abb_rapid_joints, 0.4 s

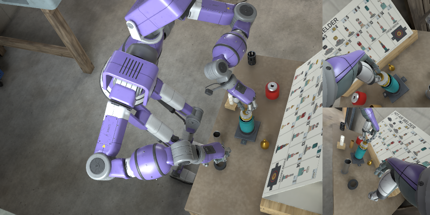R joints 4 68 18 127 82 -63 -19, 382 -293 183, 1 0 -100, 71 71 0, 58, tips 15 10 124, 24 84 126, 6 83 125, -10 40 66. L joints 94 19 -87 121 31 -96 86, 432 -51 176, 3 -1 -100, -99 15 -3, 6, tips 15 -36 125, 24 -58 125, 6 -58 126, -10 -40 66. Torso joints 432. Base. Camera 709 -817 1527, -38 42 -82, 91 35 -23
T_ROB_R: MoveAbsJ [4.1,68.4,18.4,126.7,82.4,-62.5,-19.2], vmax, fine, tool0;
T_ROB_R: g_MoveTo 58.5;
T_ROB_R: Set_thumb [14.9,9.9,124.3];
T_ROB_R: Set_index [23.6,83.7,125.7];
T_ROB_R: Set_middle [6.4,83.1,124.9];
T_ROB_R: Set_ring [-10.0,40.4,66.0];
T_ROB_L: MoveAbsJ [93.7,19.3,-86.7,120.9,30.7,-95.9,86.4], vmax, fine, tool0;
T_ROB_L: g_MoveTo 6.3;
T_ROB_L: Set_thumb [15.2,-36.3,124.7];
T_ROB_L: Set_index [23.6,-57.7,125.5];
T_ROB_L: Set_middle [6.4,-57.5,125.7];
T_ROB_L: Set_ring [-9.9,-40.2,66.2];
Set_torso [431.7];
Set_base [0.0,0.0,0.0];

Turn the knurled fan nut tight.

T_ROB_R: MoveAbsJ [4.4,68.6,18.1,126.5,82.4,-62.4,-19.2], vmax, fine, tool0;
T_ROB_R: Set_thumb [15.0,10.0,124.3];
T_ROB_R: Set_index [23.6,83.9,125.7];
T_ROB_R: Set_middle [6.3,83.2,124.9];
T_ROB_R: Set_ring [-10.0,40.3,65.3];
T_ROB_L: MoveAbsJ [92.9,20.4,-87.9,120.2,30.0,-92.0,83.5], vmax, fine, tool0;
T_ROB_L: Set_thumb [15.3,-36.3,124.7];
T_ROB_L: Set_middle [6.4,-57.8,126.0];
T_ROB_L: Set_ring [-9.9,-40.2,66.6];
Set_base [-0.1,0.2,0.0];
